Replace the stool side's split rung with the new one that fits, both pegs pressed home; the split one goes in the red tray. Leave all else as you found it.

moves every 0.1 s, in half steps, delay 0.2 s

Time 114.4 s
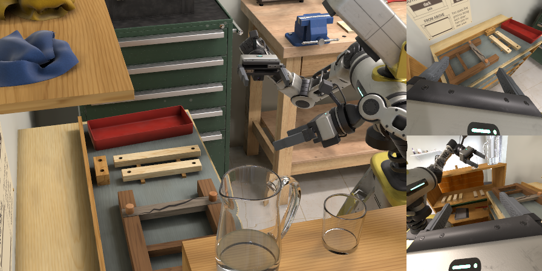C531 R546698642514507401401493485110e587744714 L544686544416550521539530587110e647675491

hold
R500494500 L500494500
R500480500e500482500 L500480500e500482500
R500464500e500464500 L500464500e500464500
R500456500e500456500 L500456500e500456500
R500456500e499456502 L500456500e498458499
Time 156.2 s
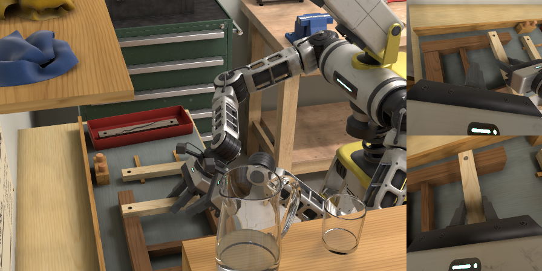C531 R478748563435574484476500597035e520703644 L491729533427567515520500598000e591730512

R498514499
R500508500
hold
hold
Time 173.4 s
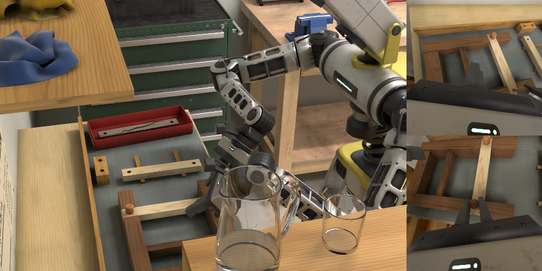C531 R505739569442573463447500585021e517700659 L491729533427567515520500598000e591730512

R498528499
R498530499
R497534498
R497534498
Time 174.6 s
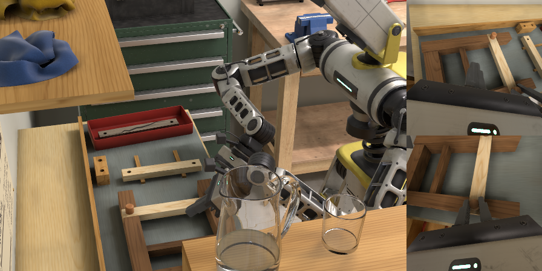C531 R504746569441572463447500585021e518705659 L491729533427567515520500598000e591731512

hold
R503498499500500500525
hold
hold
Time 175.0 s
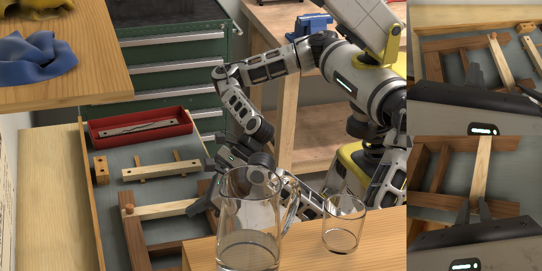C531 R504746569442573463447500585021e518704659 L491729533427567515520500598000e591730512

hold
R500498500
R502480501
R504456505500500500506
R503432518e488460511
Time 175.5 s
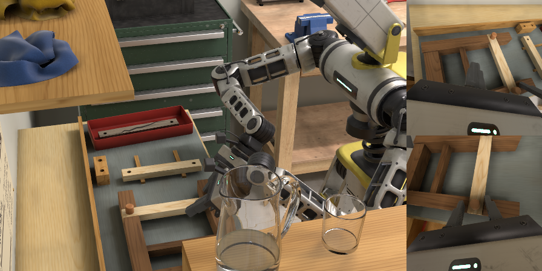C531 R505745569442573463447500585046e518704659 L491729533427567515520500598000e591730512

R498414529500500500513
R490412543
R484424552500500500505
R486444545
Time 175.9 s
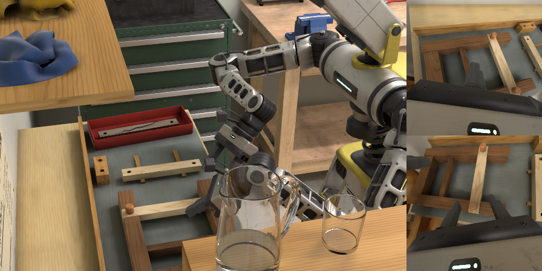C531 R505729574442572463446500584065e516697662 L491729533427567515520500598000e591731512

R488464530
R493482515
hold
hold
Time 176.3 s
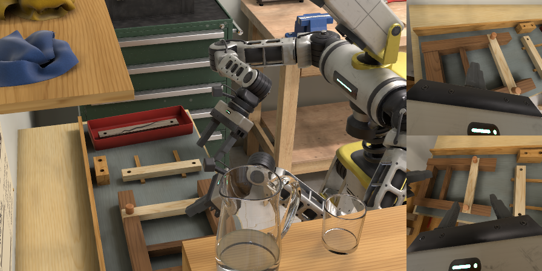C531 R502718582442572463446500584070e515690671 L491729533427567515520500598000e591730512

hold
hold
hold
hold
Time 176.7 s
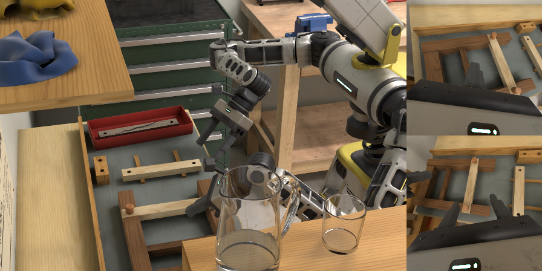C531 R502718582442572463446500584070e515690671 L491729533427567515520500598000e591730512

hold
hold
hold
hold
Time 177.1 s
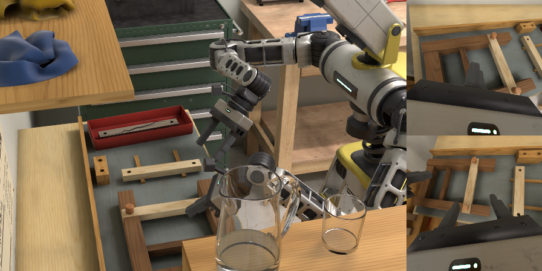C531 R502718582442572463447500584070e515690671 L491729533427567515520500598000e591730512

done
